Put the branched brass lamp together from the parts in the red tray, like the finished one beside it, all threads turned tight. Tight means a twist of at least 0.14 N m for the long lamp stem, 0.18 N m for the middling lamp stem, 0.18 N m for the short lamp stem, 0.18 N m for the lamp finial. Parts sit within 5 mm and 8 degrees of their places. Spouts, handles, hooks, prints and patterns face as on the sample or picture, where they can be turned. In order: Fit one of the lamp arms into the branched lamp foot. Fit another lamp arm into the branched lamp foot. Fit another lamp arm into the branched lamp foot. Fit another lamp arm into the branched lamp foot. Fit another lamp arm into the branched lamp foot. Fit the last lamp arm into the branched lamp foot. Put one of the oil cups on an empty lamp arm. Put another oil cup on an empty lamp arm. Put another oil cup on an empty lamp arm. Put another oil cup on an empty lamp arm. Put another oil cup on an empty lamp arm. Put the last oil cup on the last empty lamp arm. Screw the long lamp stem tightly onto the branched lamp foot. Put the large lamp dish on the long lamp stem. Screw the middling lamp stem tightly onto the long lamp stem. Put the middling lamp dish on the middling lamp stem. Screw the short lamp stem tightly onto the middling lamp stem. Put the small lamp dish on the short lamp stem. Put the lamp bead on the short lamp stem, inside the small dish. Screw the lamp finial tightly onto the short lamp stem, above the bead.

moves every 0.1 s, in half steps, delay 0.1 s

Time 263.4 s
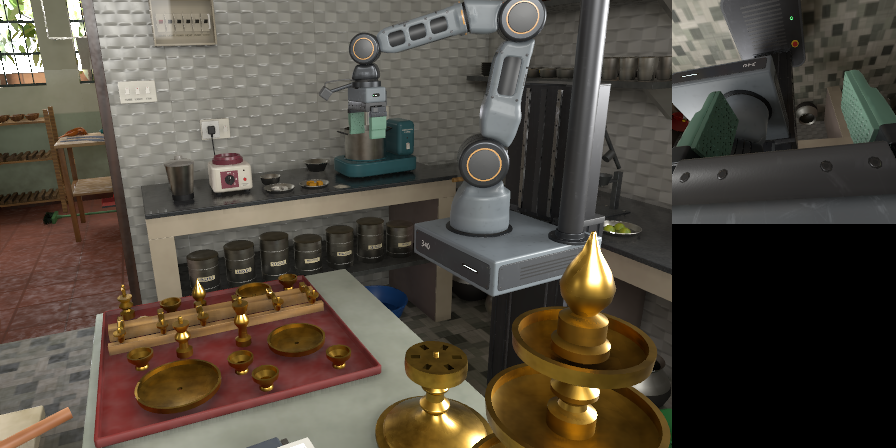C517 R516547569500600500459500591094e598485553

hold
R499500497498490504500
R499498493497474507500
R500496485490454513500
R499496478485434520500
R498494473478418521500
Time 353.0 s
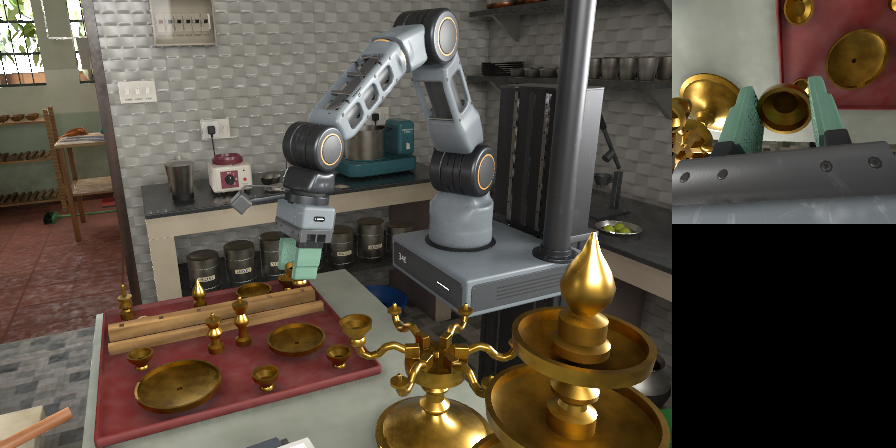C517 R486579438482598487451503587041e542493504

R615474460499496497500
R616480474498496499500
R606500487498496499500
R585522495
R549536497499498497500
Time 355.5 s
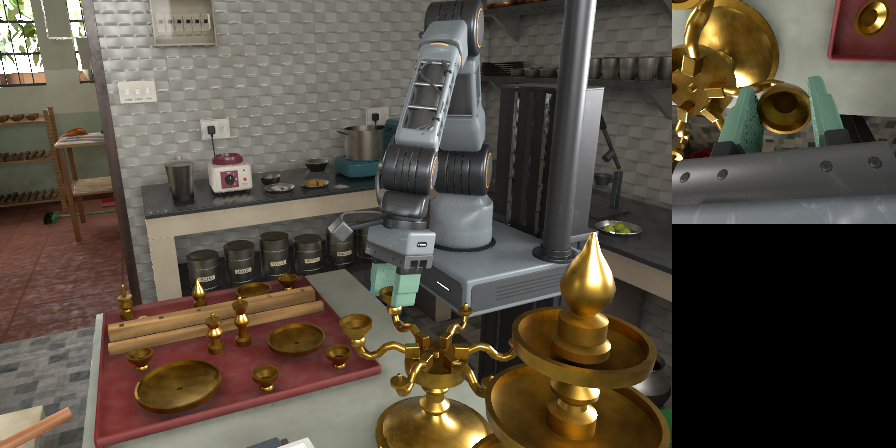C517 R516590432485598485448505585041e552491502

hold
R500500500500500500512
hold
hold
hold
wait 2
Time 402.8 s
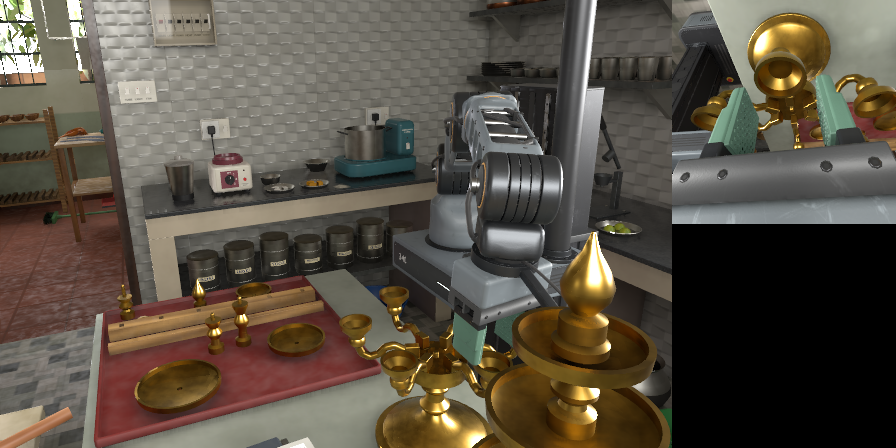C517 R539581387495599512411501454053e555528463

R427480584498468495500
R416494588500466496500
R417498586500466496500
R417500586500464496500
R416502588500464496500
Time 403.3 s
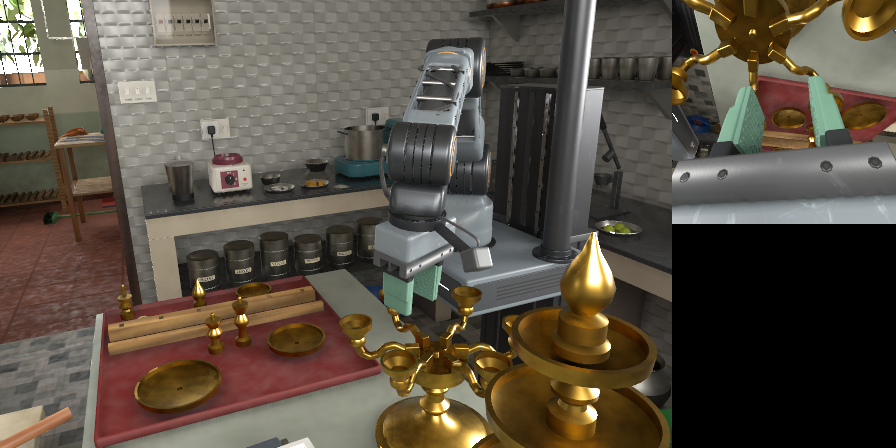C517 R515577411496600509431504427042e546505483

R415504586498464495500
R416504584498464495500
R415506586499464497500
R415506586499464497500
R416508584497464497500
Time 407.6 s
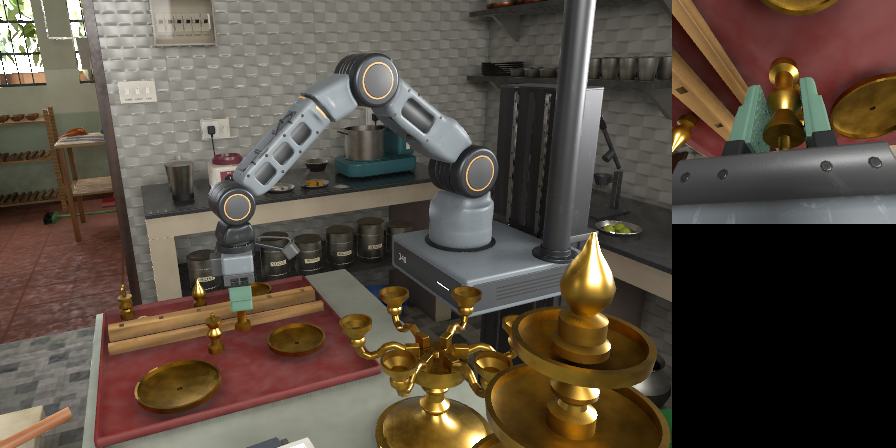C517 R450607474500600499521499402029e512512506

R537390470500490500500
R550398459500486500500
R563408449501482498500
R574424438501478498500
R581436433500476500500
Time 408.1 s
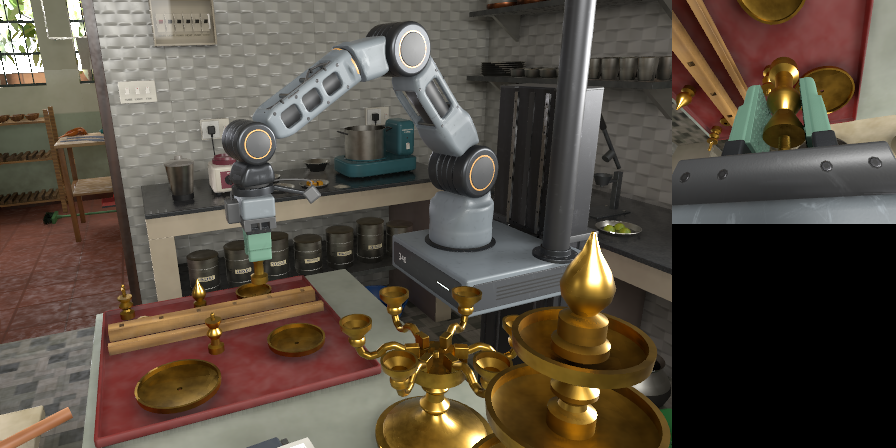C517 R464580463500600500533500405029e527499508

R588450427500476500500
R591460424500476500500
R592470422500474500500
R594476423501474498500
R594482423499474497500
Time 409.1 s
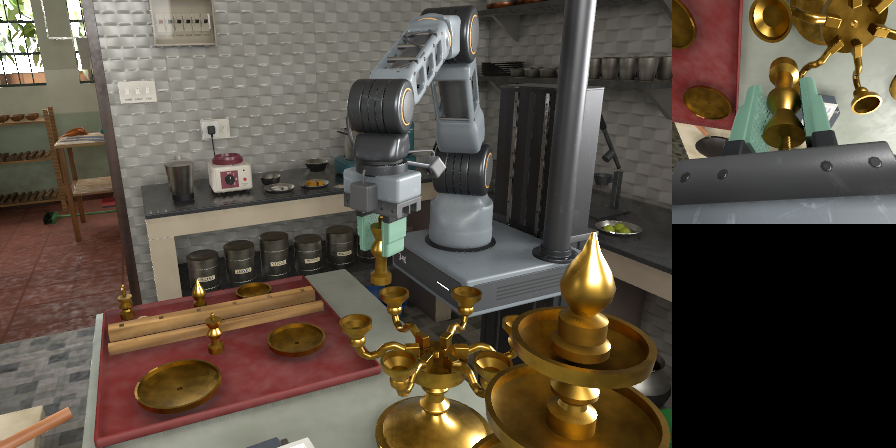C517 R515566423500600500573500431029e548494498

R577538437498478499500
R557554453500484500500
R531554474
R510542491498498499500
R500522500
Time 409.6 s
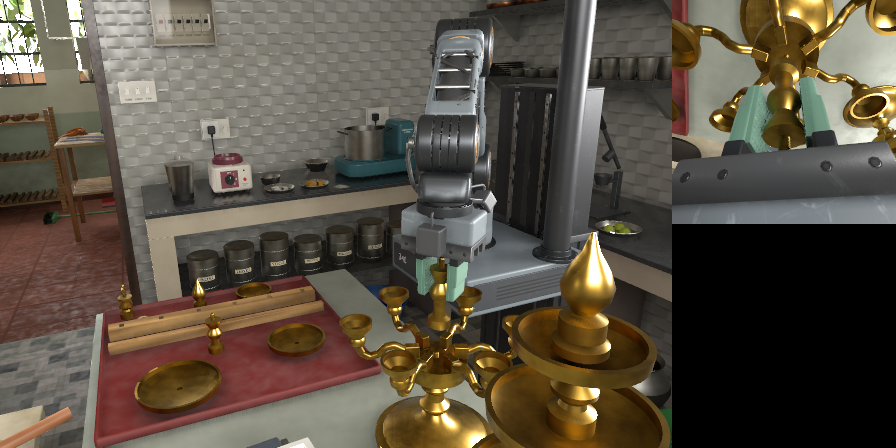C517 R531578411500600500582500443029e553499488

hold
hold
hold
R497508497
R492518492
R492522492
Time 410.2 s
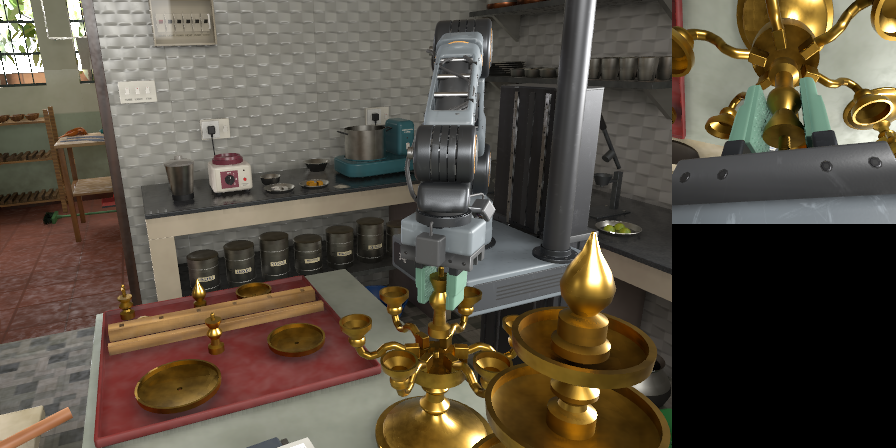C517 R531580411500600499582500443029e552500487

R495518496499500497500
R499510497
hold
hold
hold
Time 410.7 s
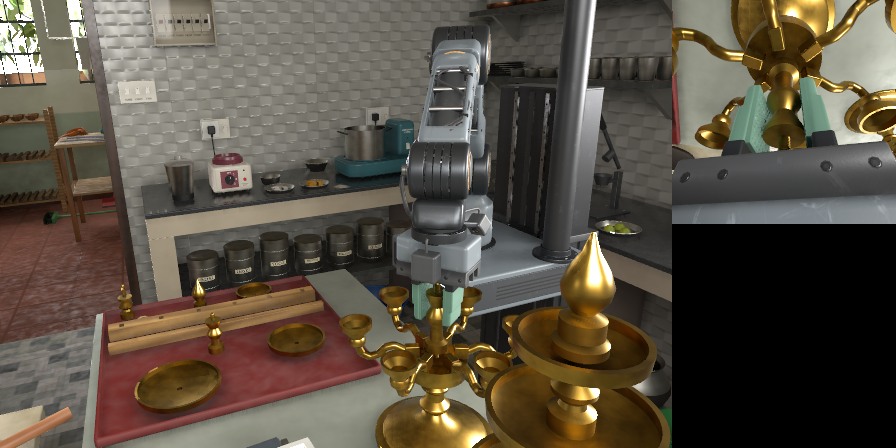C517 R530584409501600499582499443029e551503484

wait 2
R499500502499500502500
R499502502
R502504501
R500506500
R500508500
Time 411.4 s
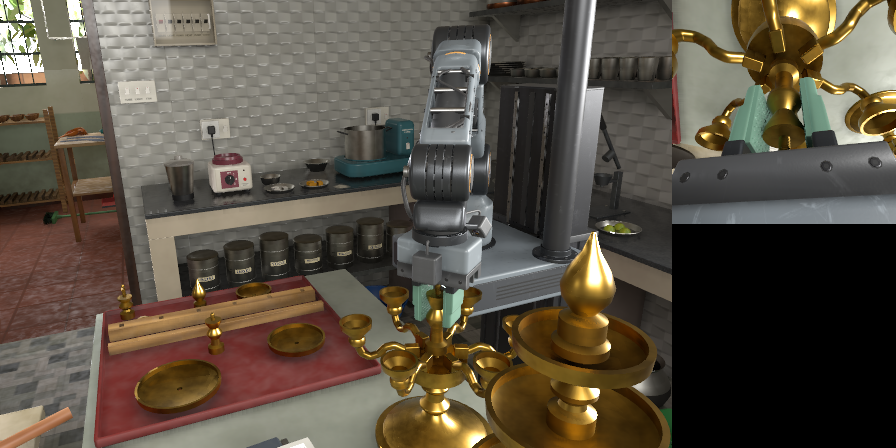C517 R530586409500600499582499443029e551503484

R500508500
hold
R500498500
hold
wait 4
R499498502498548499500
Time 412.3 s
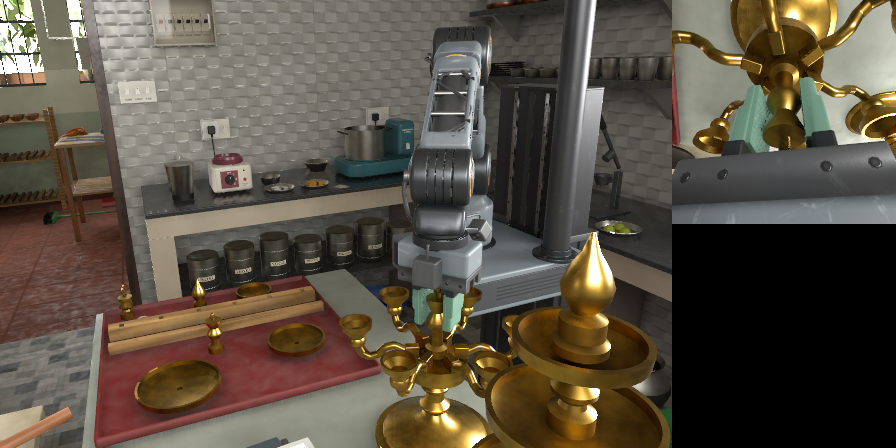C517 R530586409500600499582499443029e551503484

R499498502498598499500
R499498502499616497500
R499498502499618497500
R499498502499618497500
R498498504498618499500
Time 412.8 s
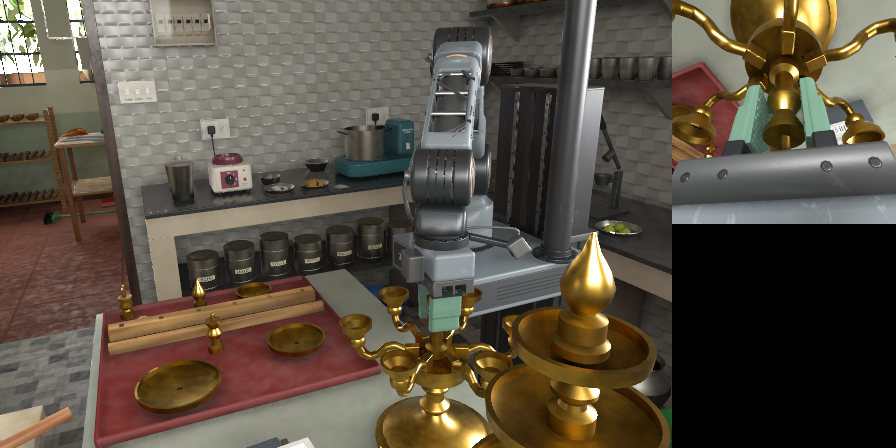C517 R530586409500600499496499400029e551503484

R498498504498618499500
R498498504498618499500
R500498504498618499500
R499498506498620499500
R499498506498620499500
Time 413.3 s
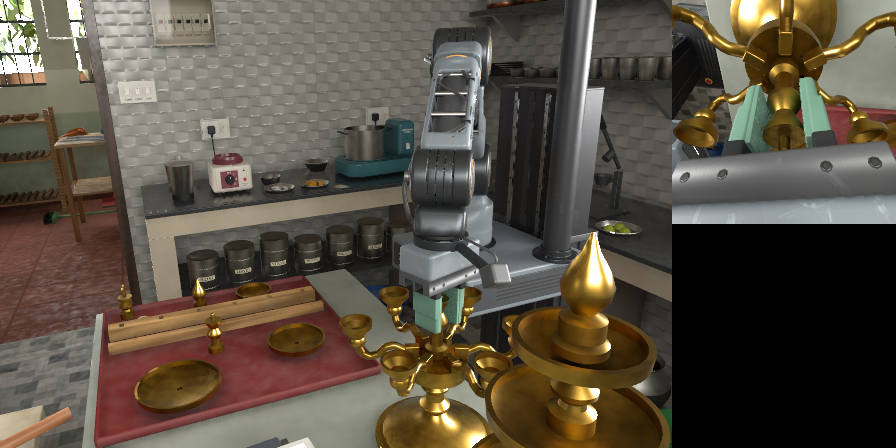C517 R530587408500600499409500459029e551503484

R499498506499618497500
R501498507499618497500
R501498507501618498500
R501498507499618497500
R503498508499618497500
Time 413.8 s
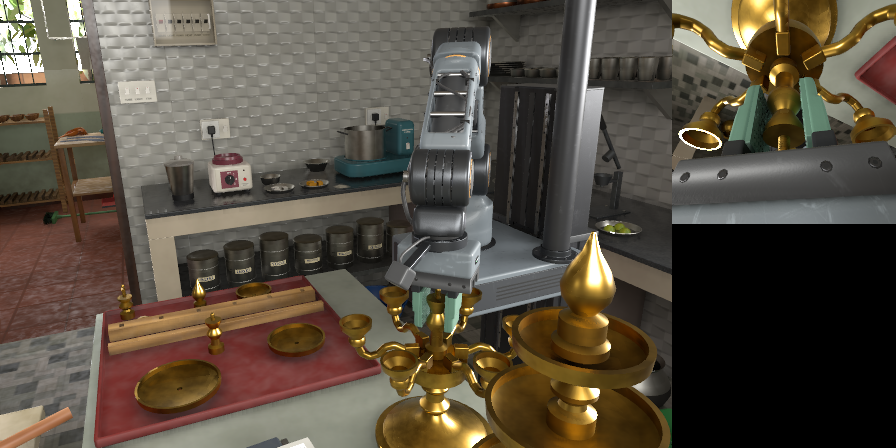C517 R529587408500600499416500554029e551503484

R504498506499618497500
R504498506499618497500
R504498506499620497500
R505498504498618499500
R505498504498618499500
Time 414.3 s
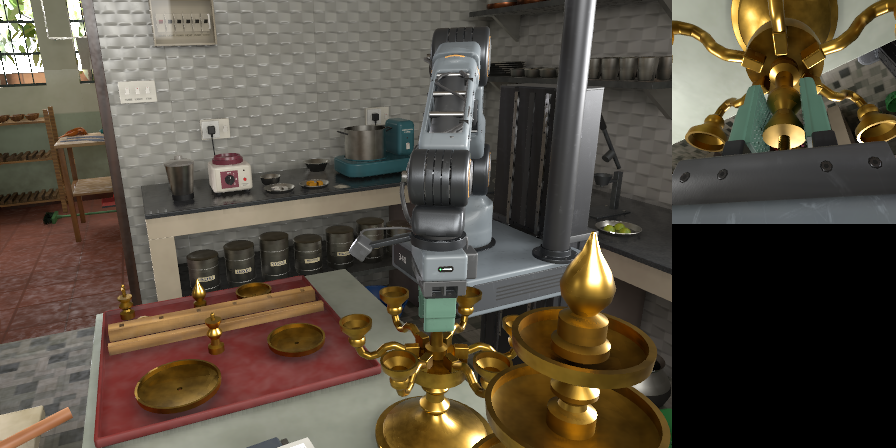C517 R529587409500600499511501599029e551503484

R503498503498618499500
R503498503498618499500
R504498502498618499500
R504498502498618499500
R504500502500610500510
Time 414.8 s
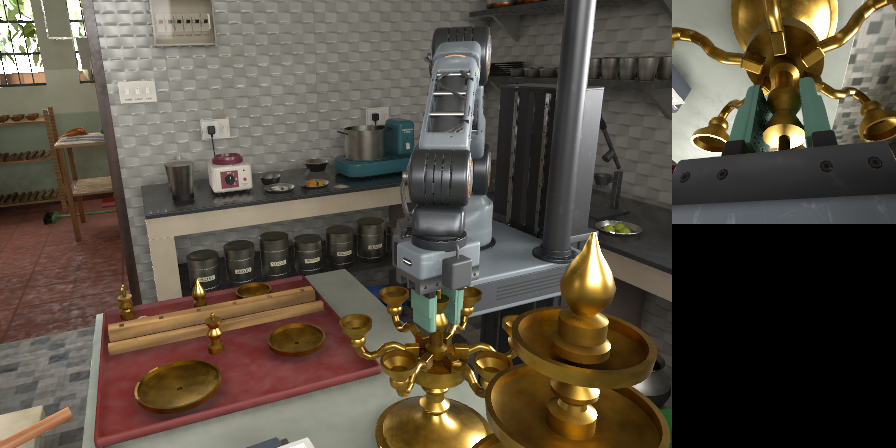C517 R529587409500600499594500535029e551503484

R502500501500570500500
R502500501500518500500
R502500501500456500500
R500500500500406500500
R500500500500386500500
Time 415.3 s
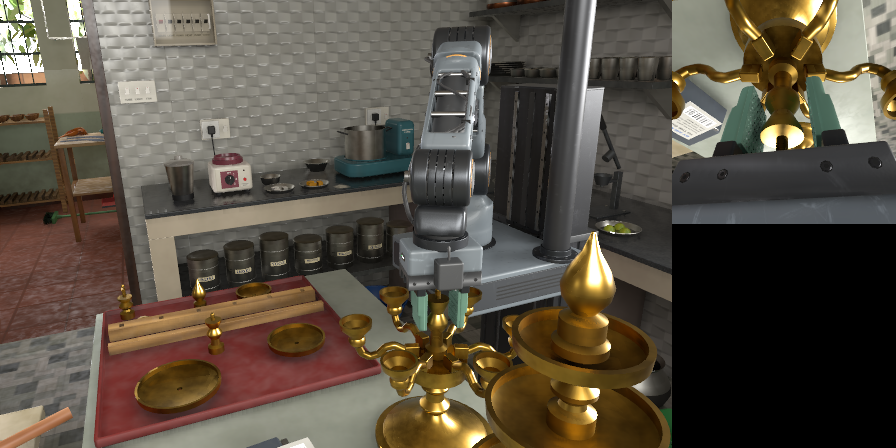C517 R530587409500600499598500519039e551503484

R499500502500382500500
R499500502499380502500
R500498500499382502500
R500498500500382500500
R500500500500380500500
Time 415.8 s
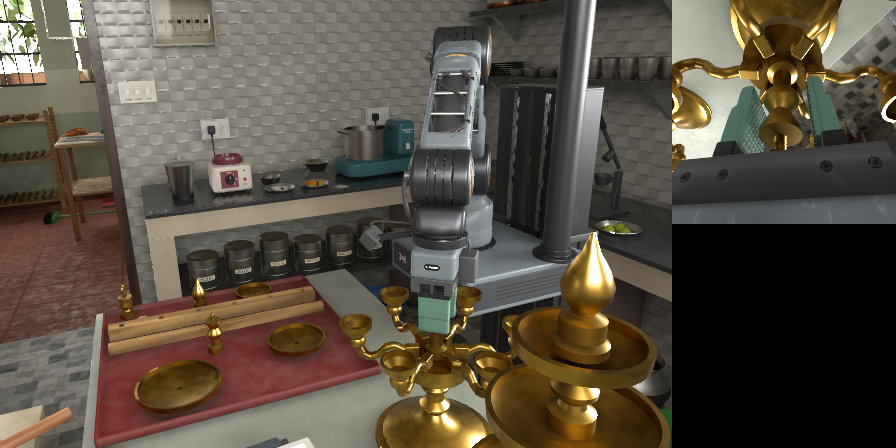C517 R530587409500600499527501596039e551503484

R500500500499380502500
R500500500501382503500
R500500500501382503500
R500500500500382500500
R500500500500382500500
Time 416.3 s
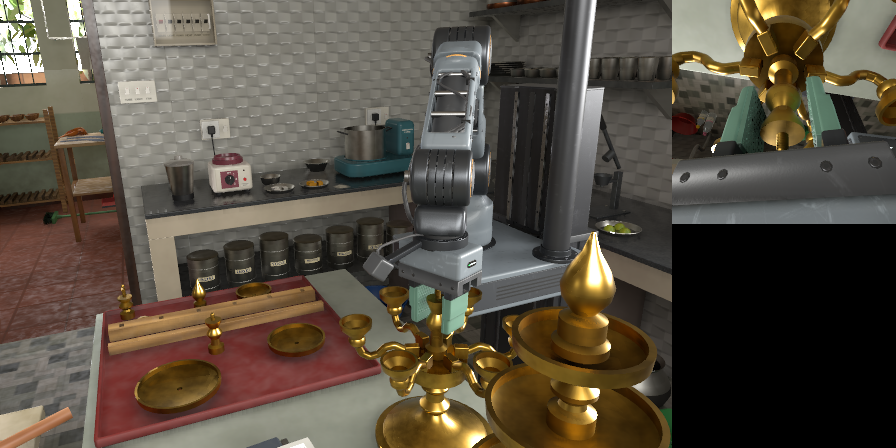C517 R530587409500600499418501558039e551503484

R499500502500382500500
R500500500499382502500
R500498500499382502500
R500498500501380503500
R500500500501380503500
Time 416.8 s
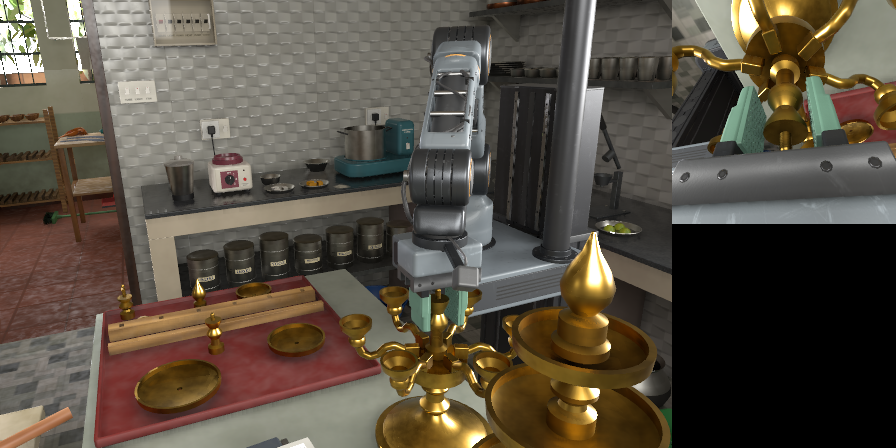C517 R530586409500600499412499452039e551503484

R500500500500382500500
R500500500500382500500
R499500502499382502500
R500500500499382502500
R500500500502382501500
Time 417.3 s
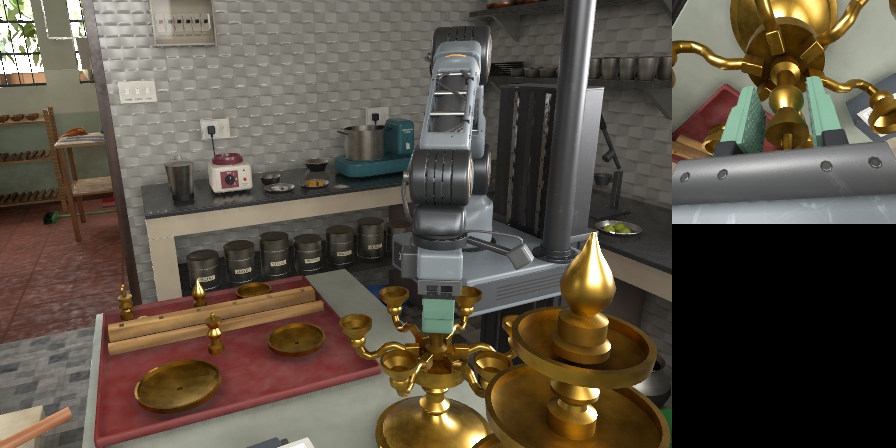C517 R530587409500600498493498400039e551503484

R500500500502382501500
R500500500499380502500
R500500500499390502461
R499500502500432500500
R500500500500476500500
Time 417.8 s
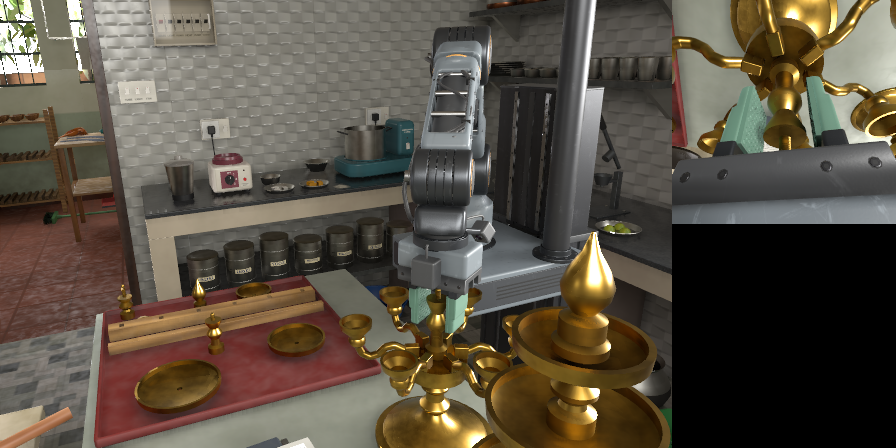C517 R530587409500600499583500444039e551503484

R500498500500496500500
hold
hold
hold
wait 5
R500498500500550500500
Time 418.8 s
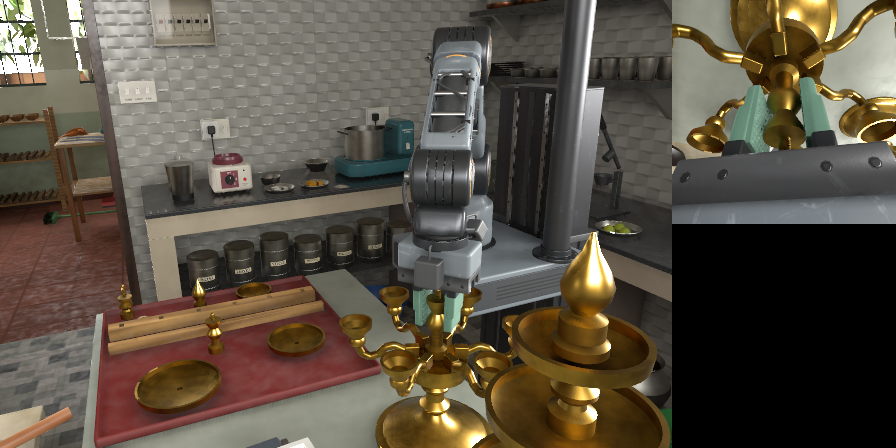C517 R530587409500600499586499448029e551503484

R500498500498600499500
R499498502499616497500
R499498502499618497500
R499498502498618499500
R498498504498618499500
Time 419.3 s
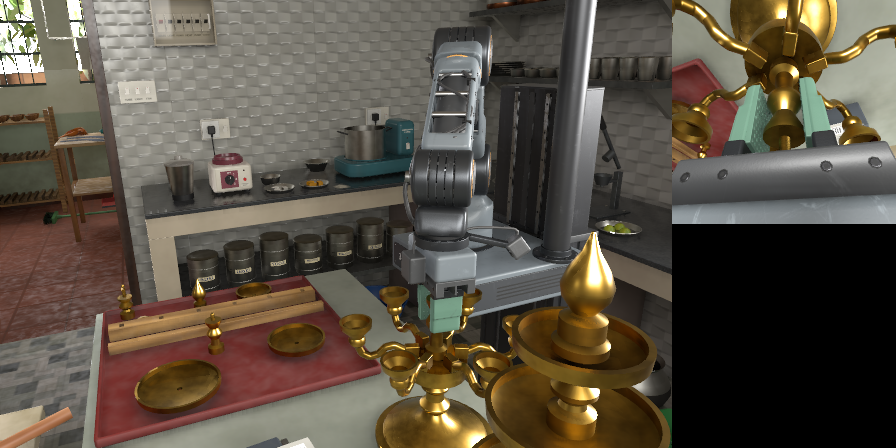C517 R530587409500600499511499401029e551503484

R498498504498620499500
R498498504498620499500
R498498506498618499500
R499498506498618499500
R499498506498620499500
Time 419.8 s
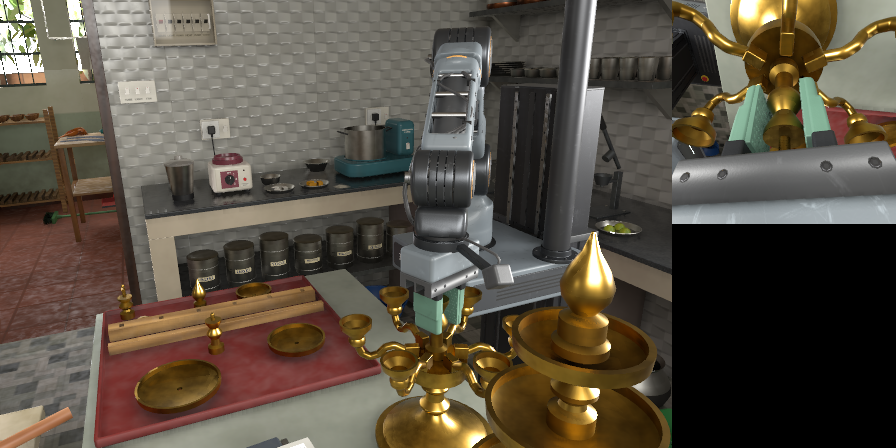C517 R530587408500600500416500446029e551503483

R499498506498620499500
R501498507498620499500
R501498507498618499500
R501498507498618499500
R503498508499618497500
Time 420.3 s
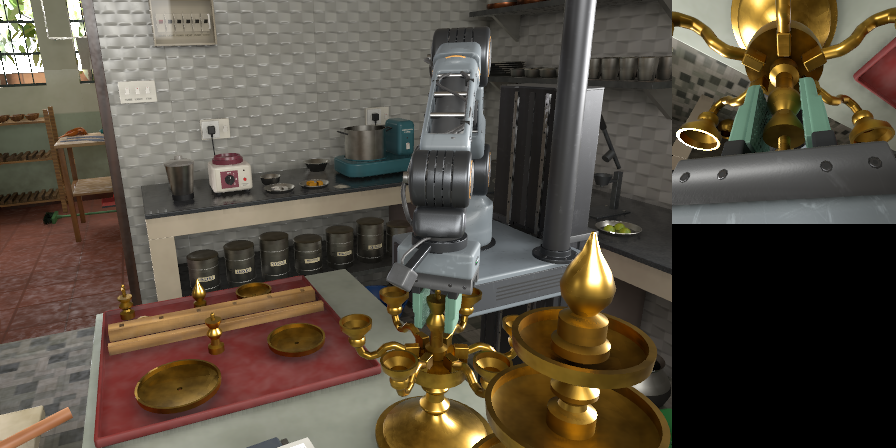C517 R529587408500600499415500552029e551503484

R503498508499618497500
R504498506499620497500
R504498506498620499500
R505498504498618499500
R505498504498618499500
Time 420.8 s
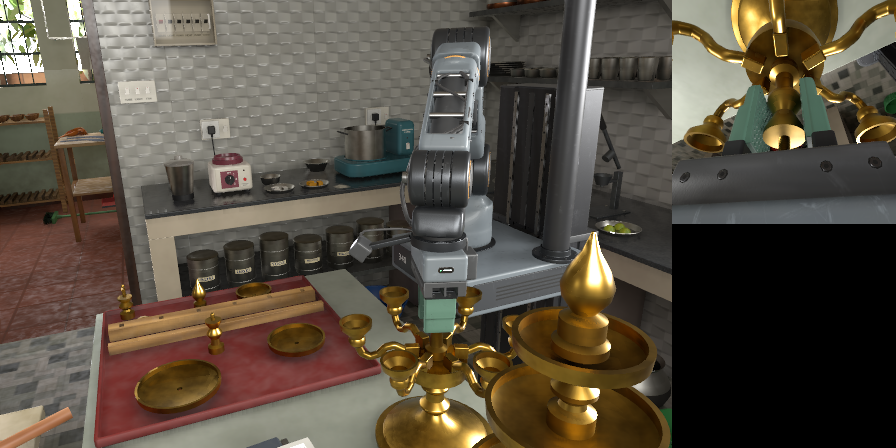C517 R529587409500600500510501599029e551503484

R505498504498618499500
R504498502498618499500
R504498502498618499500
R504498502498620499500
R502498501498612499510
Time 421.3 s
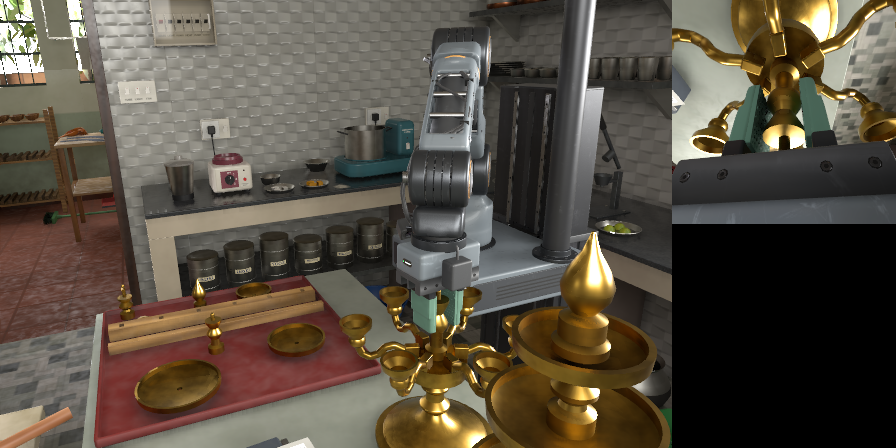C517 R529587409500600499594500535029e551503484

R502498501498570499500
R502498501498518499500
R502498501500454500500
R502498501500406500500
R500498500500384500500
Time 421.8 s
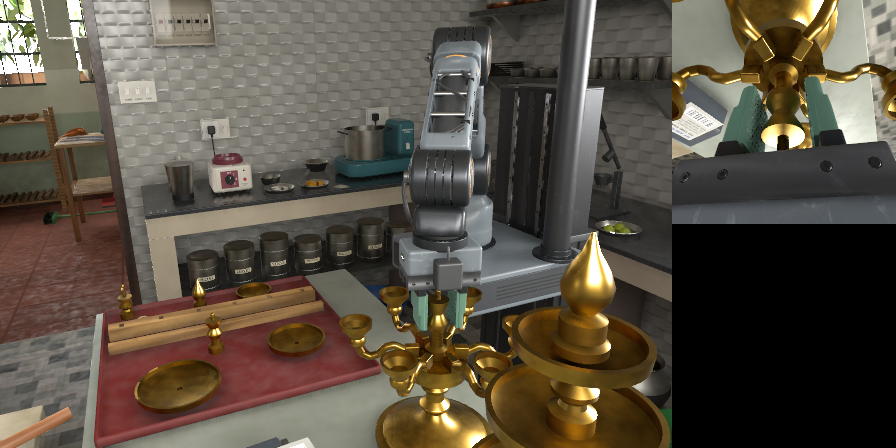C517 R530587409500600499598500518039e551503484

R498500499500380500500
R500500500499382502500
R500500500499382502500
R500500500500382500500
R500500500500382500500
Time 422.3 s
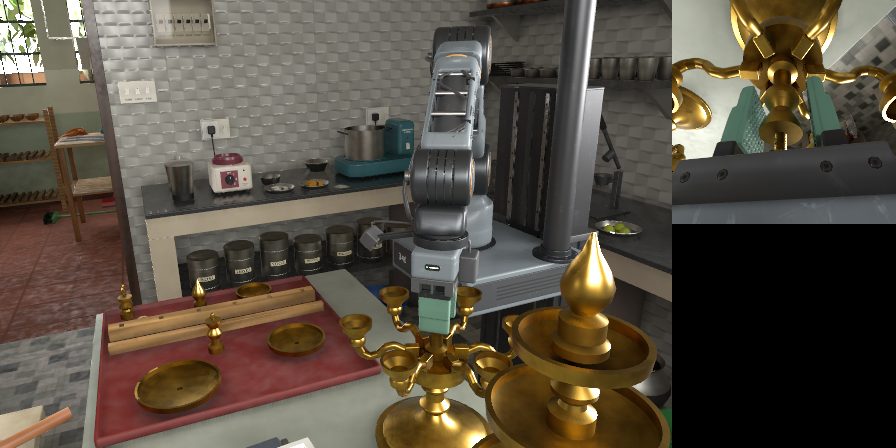C517 R530587409500600499527501596039e551503484

R500500500500380500500
R500500500500380500500
R499500502499382502500
R499500502499382502500
R500498500501382503500
